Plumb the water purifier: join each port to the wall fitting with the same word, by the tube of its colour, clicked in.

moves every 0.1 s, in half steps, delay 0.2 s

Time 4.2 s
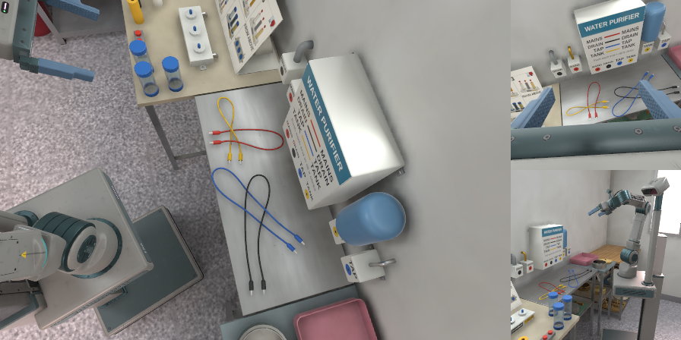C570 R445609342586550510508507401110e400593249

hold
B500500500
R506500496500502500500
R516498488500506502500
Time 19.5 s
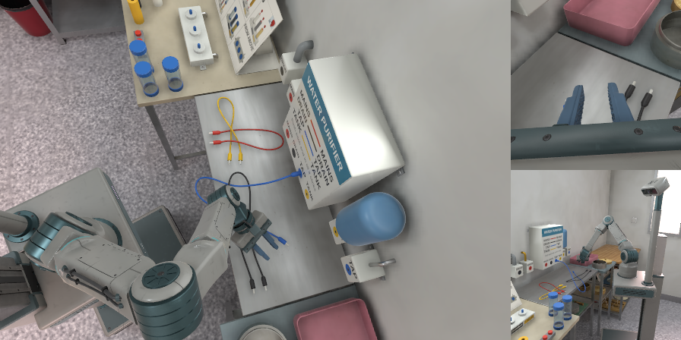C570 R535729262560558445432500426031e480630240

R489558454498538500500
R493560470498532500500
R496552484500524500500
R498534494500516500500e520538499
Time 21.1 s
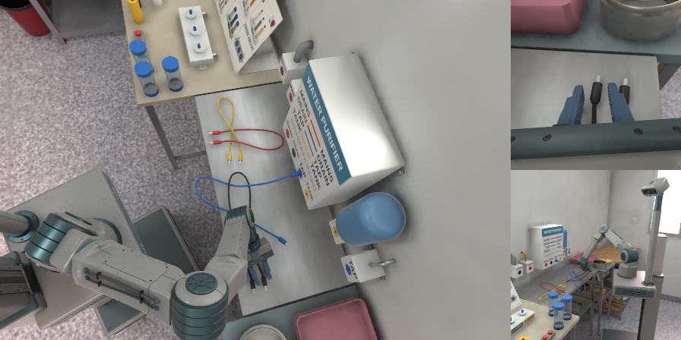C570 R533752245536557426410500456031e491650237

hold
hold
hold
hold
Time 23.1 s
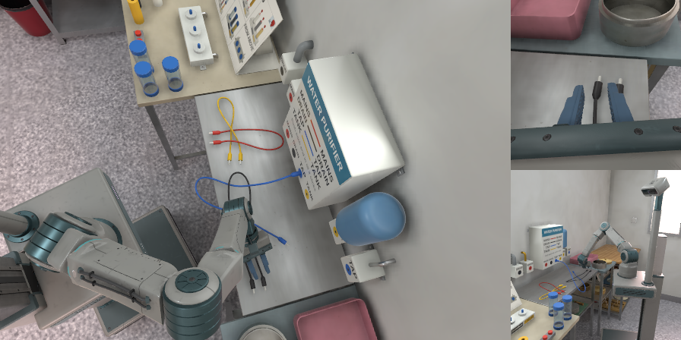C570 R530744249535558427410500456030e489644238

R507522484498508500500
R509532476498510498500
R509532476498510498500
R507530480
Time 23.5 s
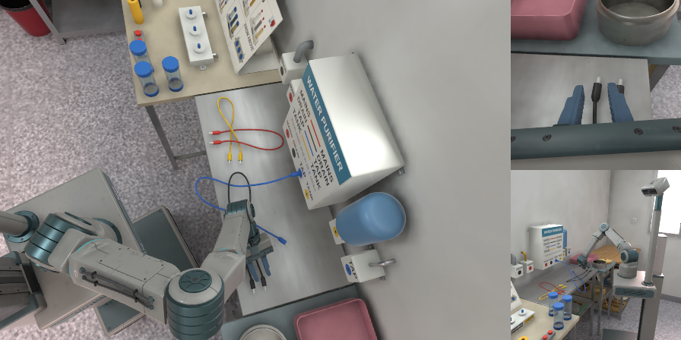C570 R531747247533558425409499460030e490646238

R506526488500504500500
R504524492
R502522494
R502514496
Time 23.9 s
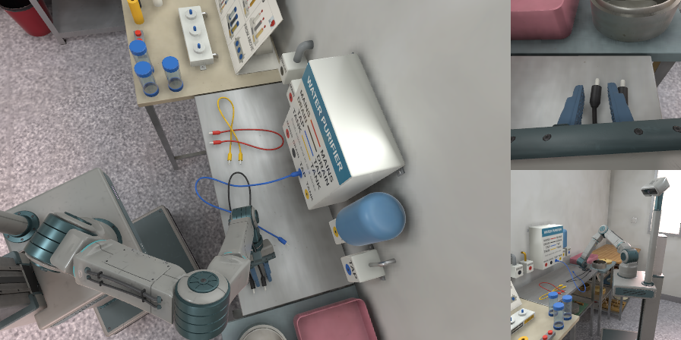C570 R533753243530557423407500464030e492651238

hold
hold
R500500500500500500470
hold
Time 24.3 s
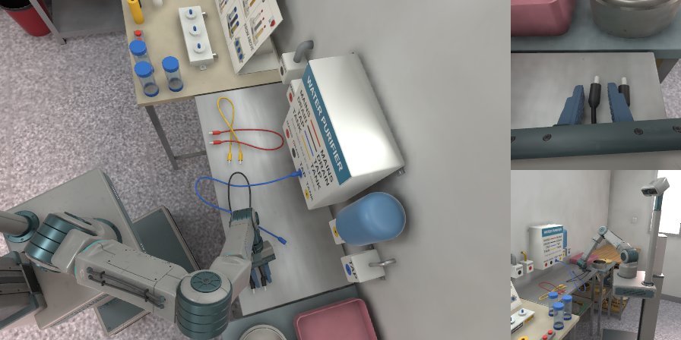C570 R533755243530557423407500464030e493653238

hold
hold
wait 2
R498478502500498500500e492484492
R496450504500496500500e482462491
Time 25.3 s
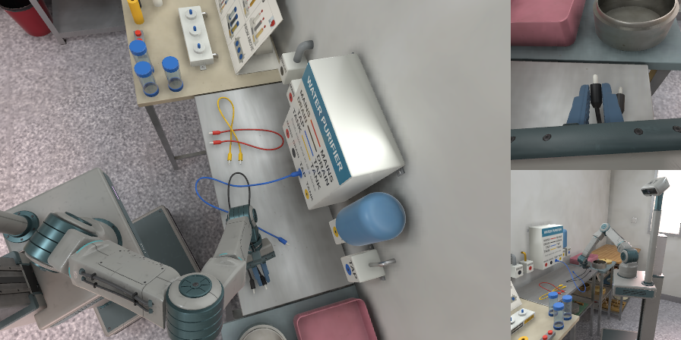C570 R532744244534557425409500459016e489646236

R473390533500476500500e424400508
R475394539500474500500e418404515
R486414558500470500500e431426522
R496436580500464500500e453448525
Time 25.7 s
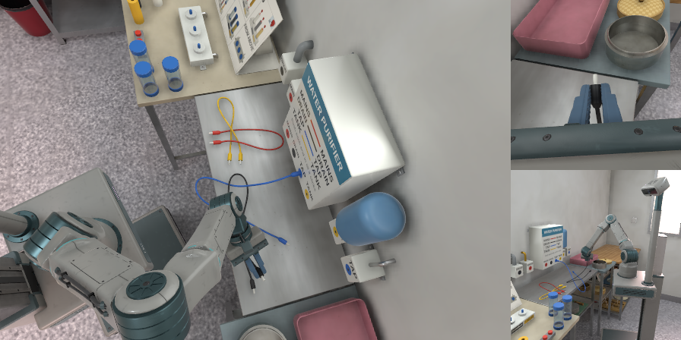C570 R526722251546557432417500445013e476626237

R509466596500460500500e485476526
R515490604500458500500e509496528
R521506605500458500500e525512527
R521510609500460500500e529518527
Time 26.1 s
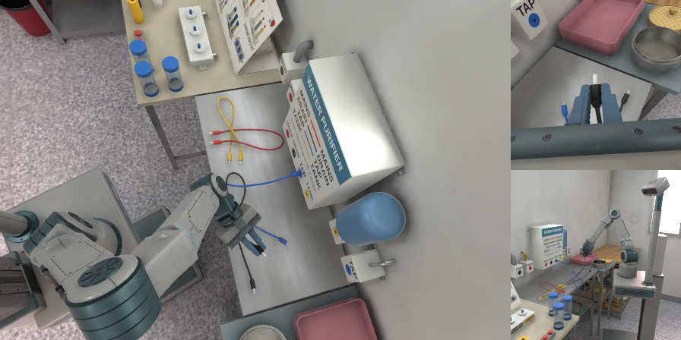C570 R526710267561557445433500425013e466614242

R521510609500460500500e531520525
R521510609502458500500e529520525
R519510609502458500500e531520523
R517510610500458500500e531522525
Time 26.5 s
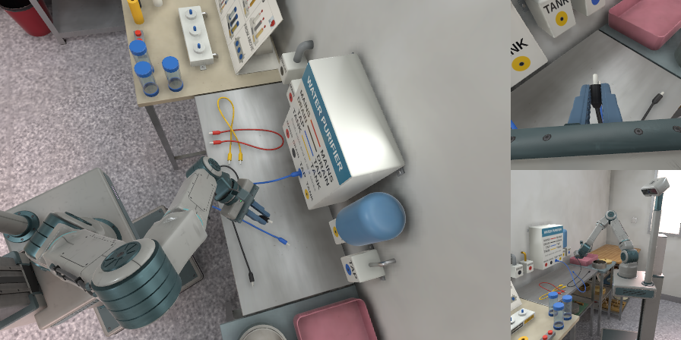C570 R530712289574557465457500410013e471617248

R517510610500460500500e529524525
R517510608500460500500e527526523
R517510608502458500500
R517510608502458500500
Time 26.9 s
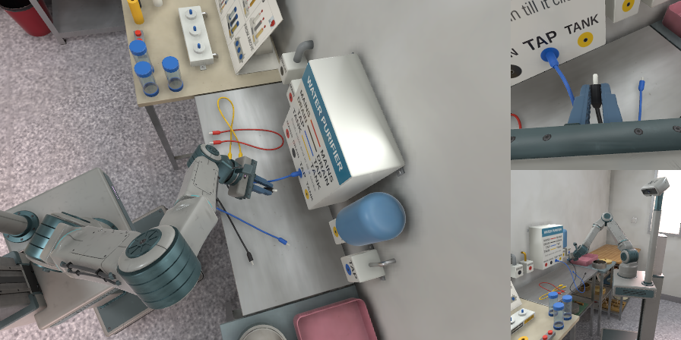C570 R534715312581558487485500401013e478622253

R521508597500462500500
R527508581500466500500
R532504555500472500500
R531502531502478500500
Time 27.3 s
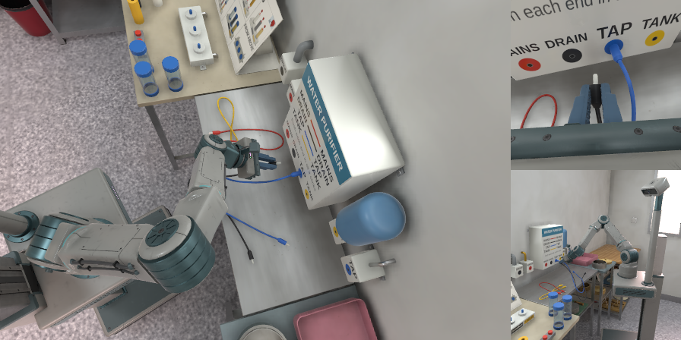C570 R538717333581558510512500401013e483627259

R520500511
hold
hold
hold
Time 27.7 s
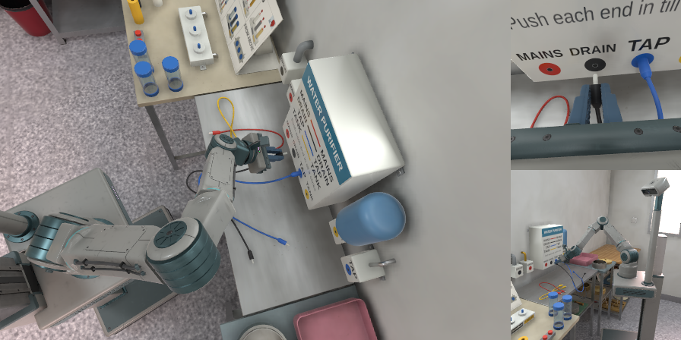C570 R543717339579558520525501403013e485630258

hold
R502500500498500504500
R504500502496498510500
R508498502495498516500
R510498500495498522500e492488500
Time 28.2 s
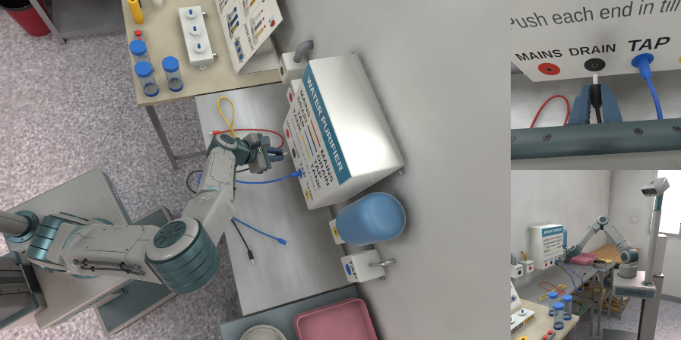C570 R544717339578559520525500403013e485630258

R512498502493498526500
R512498502493498528500
R510498502493498524500
R508498502495498518500
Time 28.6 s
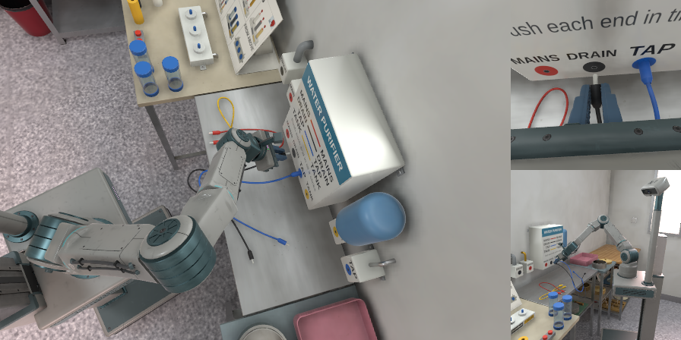C570 R546717339567572518526500403013e483627259

R510498502498498510500
R512500504500500506500
R514500504500500502500
R514500504
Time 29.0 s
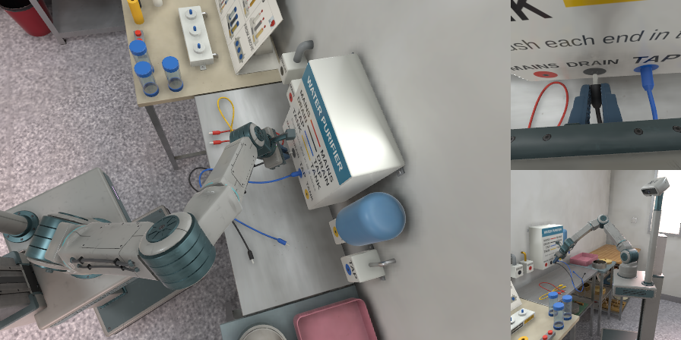C570 R548717339558580517527500404013e483627260

R514500502
R518500503
hold
R518500503500500496510
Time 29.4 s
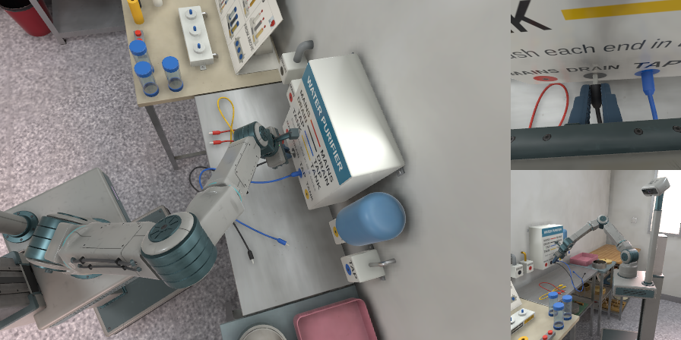C570 R549717340557581516527500404013e484628260

R518500503500500496507
R516502504
hold
R498498500502500498500
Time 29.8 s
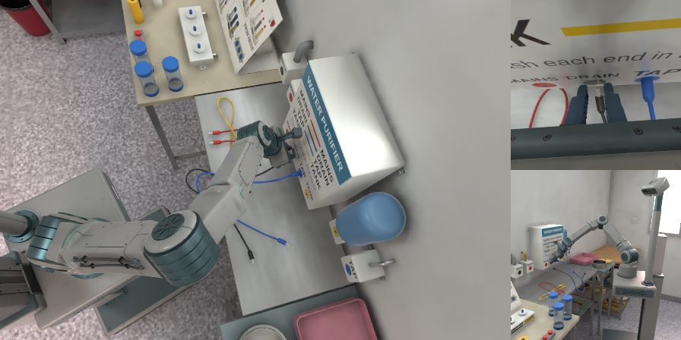C570 R551717340557581516527500404020e484628261

R498500500502500494500
R498500498504500488500
R494500498505502478500
R494502498507502472500
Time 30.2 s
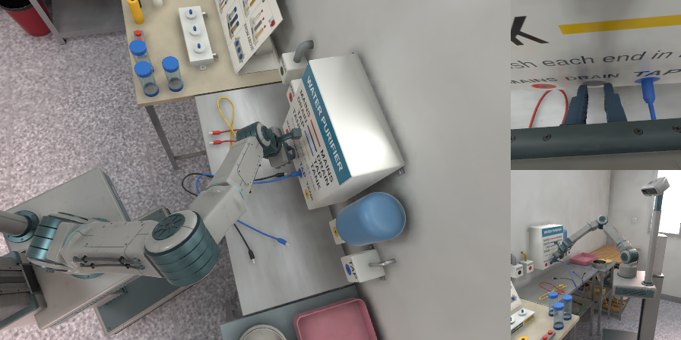C570 R551717340560579517527500404020e484628261

R494502500507502470500
R494500500507502472500
R494500500507502480500
R496500500506500486500
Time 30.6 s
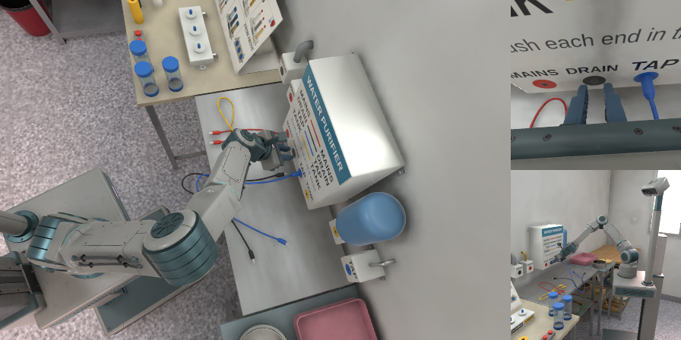C570 R550717340574565519526499403020e484628261

hold
hold
hold
R500500498500500500480
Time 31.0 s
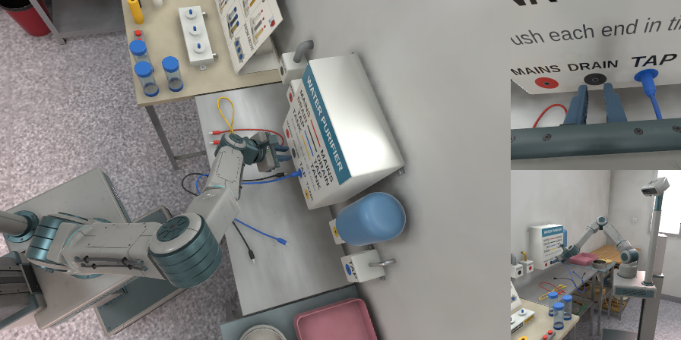C570 R550717340579557521526500403020e486630260

hold
R500500500
hold
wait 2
R496510496498508502532
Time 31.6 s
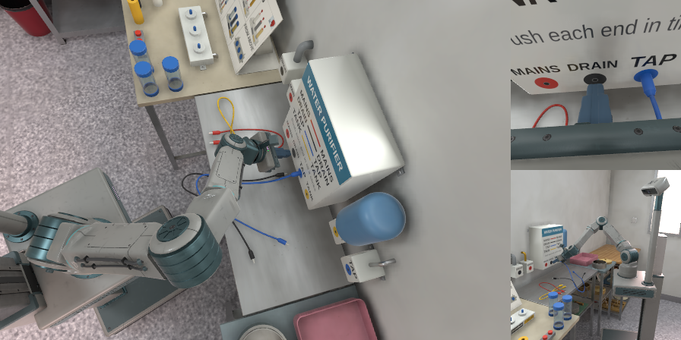C570 R550717340579557521526500403000e486630260

R492522494498514504500
R486538494498522506500
R482548489498528510500
R480560487498534512500
R480570487500536512500
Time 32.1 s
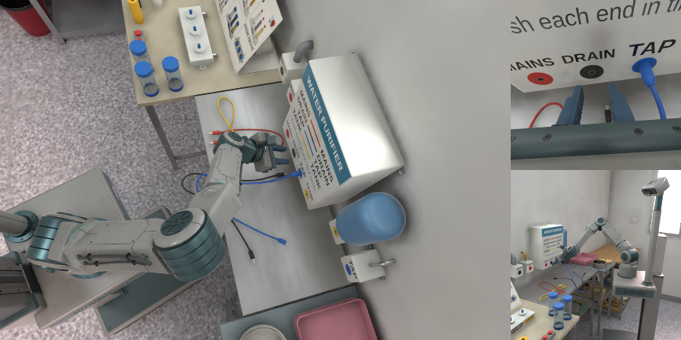C570 R548721339579559513517500401032e487632264

R484582489500534510500e533562539
R490588488500528506500e535570535
R496576492500518504500
R500554496500510502500
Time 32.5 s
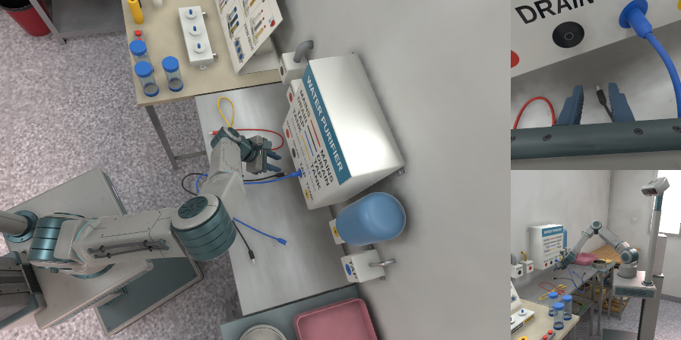C570 R544735336575566495493500400032e493641272

R502528498
hold
R500500500
hold
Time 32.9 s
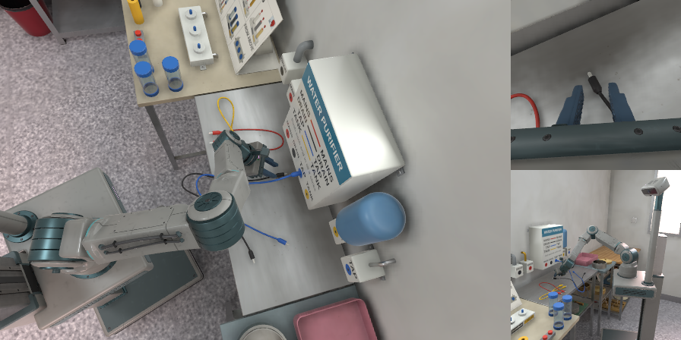C570 R544747335573567488484500401032e497651276

hold
hold
R514510498
R528520497500498500500
R532528497
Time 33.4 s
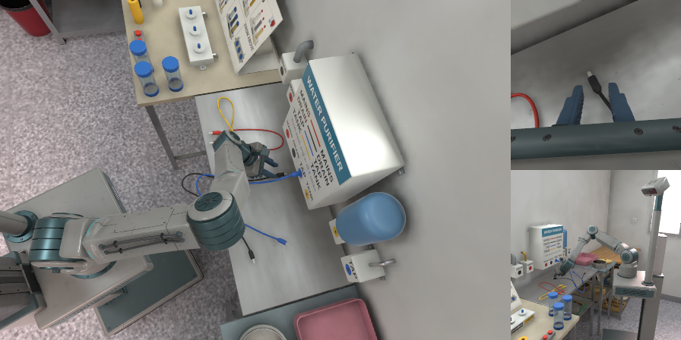C570 R544747335573567488484500401032e497651276

R524528495500498500500
R516528498
R510526498
R504516500
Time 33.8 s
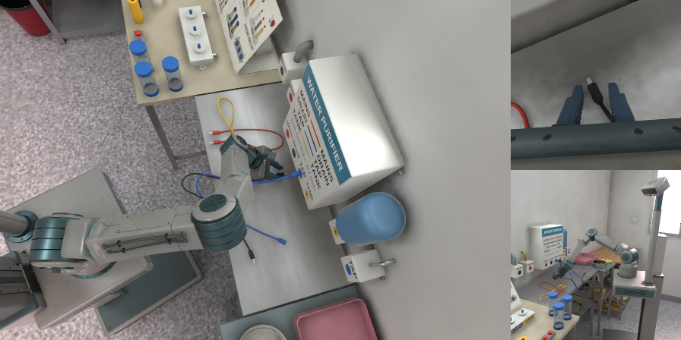C570 R550753334573567489485500401032e499655276

hold
hold
R500500500500500500468
hold
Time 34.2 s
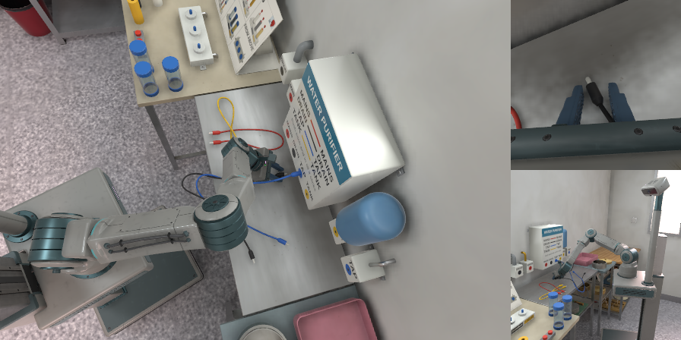C570 R551755334574567489485500401032e499657276

hold
hold
hold
hold
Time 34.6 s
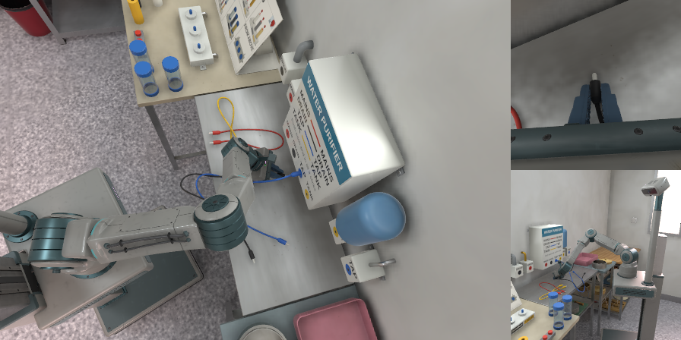C570 R551755334574567489485500401013e499657276

R496482500
R488462502
R466446505500498500500
R444442508500494500500e482452491
R444428510500486496500e473438481
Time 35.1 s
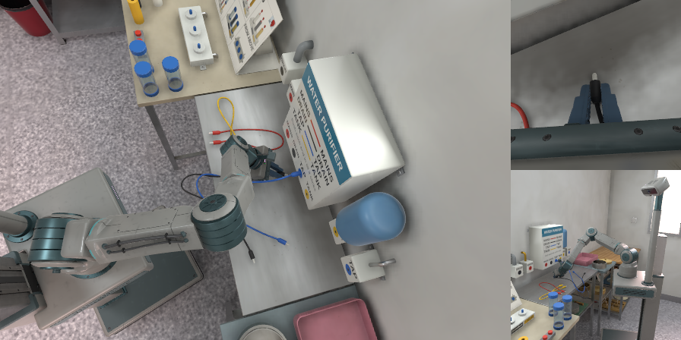C570 R549751335574567489486500401013e498655276

R456414507500476494500e465426469
R474406505500470494500e459420457
R490408502500466494500e456426447
R504418504500468494500
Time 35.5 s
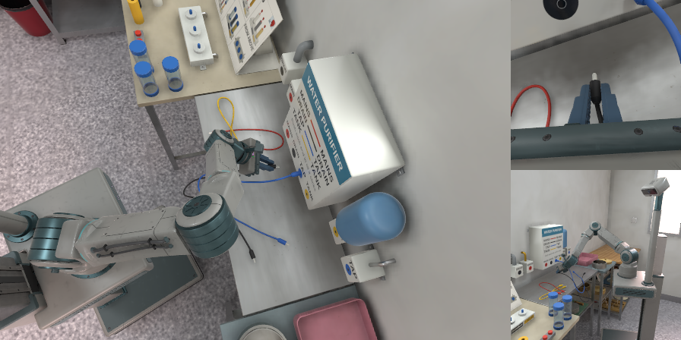C570 R539735336576565498498500400013e493642272

R512430506500470494500
R522452509502478494500
R528474507502486496500
R522490507
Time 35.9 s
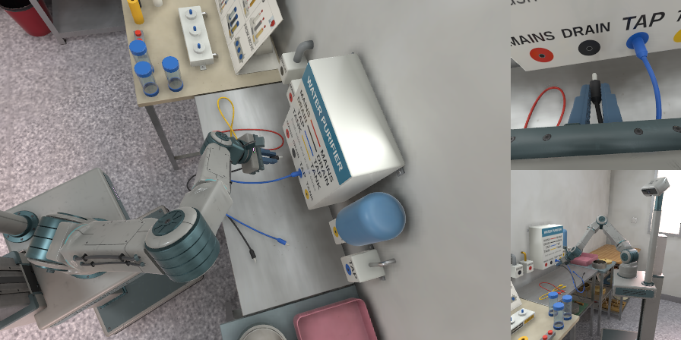C570 R540719337577562515520499402013e484628262

R510496502500498500500
hold
hold
hold
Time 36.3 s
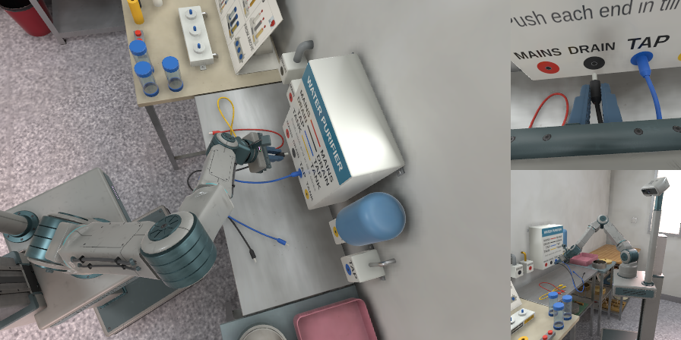C570 R543717338577561519524500403013e483627260

R510502504
R520502505
R524502507
R520500505
R520498505
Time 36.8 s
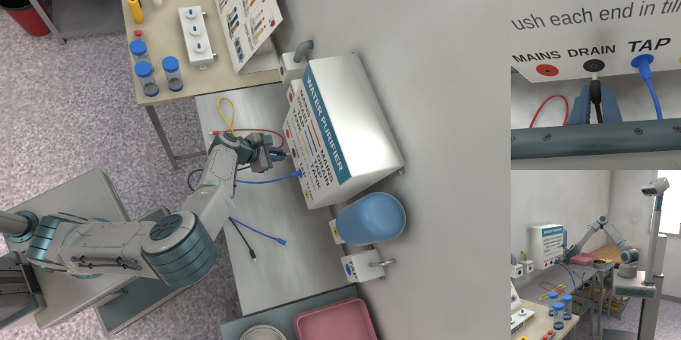C570 R545717339577561519524500403013e484628261

R524498505
R528498505
R534498505
R528498503
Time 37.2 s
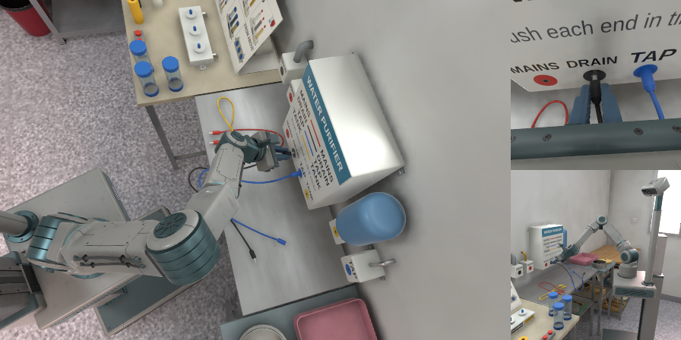C570 R549718340577561519524500403013e485629261

hold
R508498500502500494500
R498498498
R496498498
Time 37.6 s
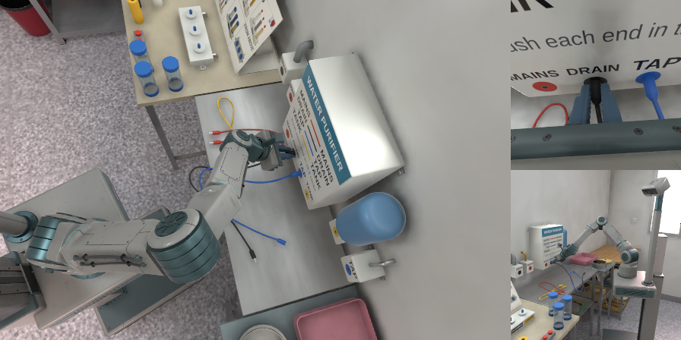C570 R551718340576562519524500403013e485630262

R496498498
hold
hold
R498498498500502500517
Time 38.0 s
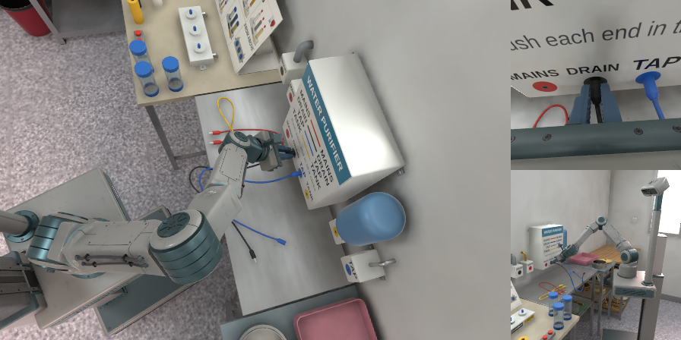C570 R551718340577560519524500403013e486630262

hold
hold
hold
R492494498
R478480495
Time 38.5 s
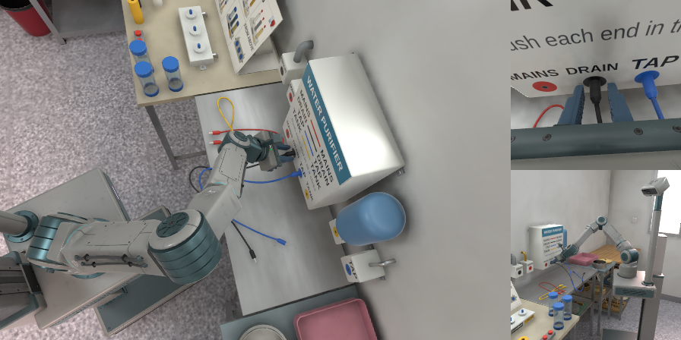C570 R551718340578560519523500403030e486630262

R463468481
R453466463500504500500e463458475
R462482439500510500500e467468467
R479510417500516498500e481488461
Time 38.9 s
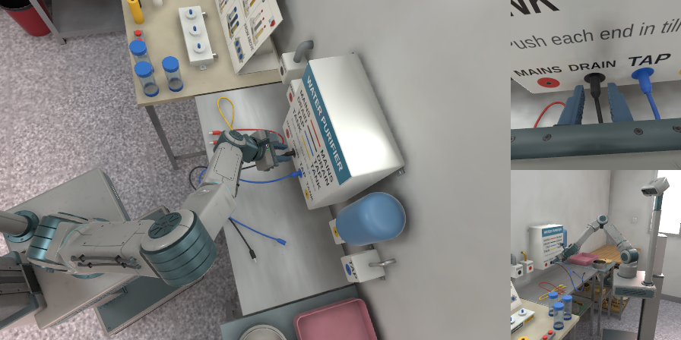C570 R547714339578560519523500403030e482626260

R497534400500520498500e495504458
R503544396500520498500e503514456
R505544396500522498500e507518456
R505544396500522498500
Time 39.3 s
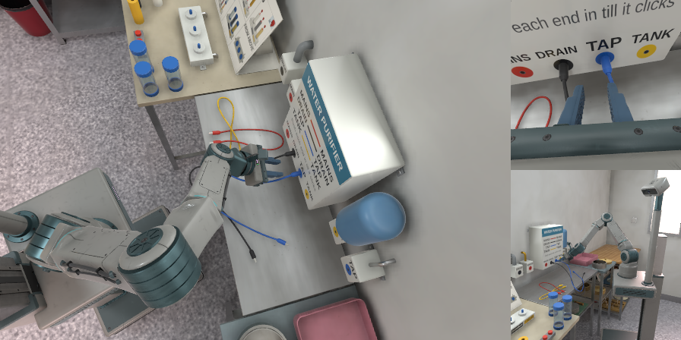C570 R542715323580559511514500401030e478622253

R505544394500522498500
R505546392498522498500
R505548396498522498500
R505552400500522498500
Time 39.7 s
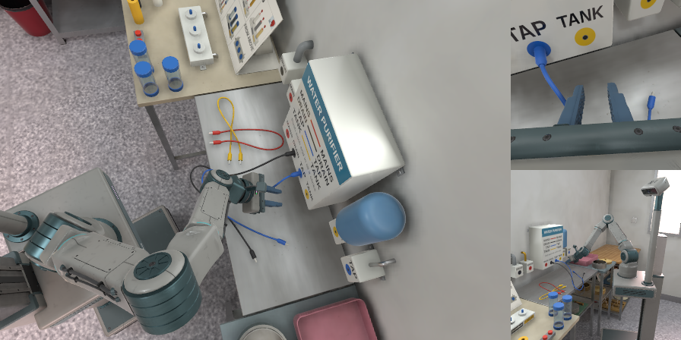C570 R542724302581558499499500400030e479626243

R503560414500520498500
R506572434500518500500
R507570462500514500500
R505558482500512500500
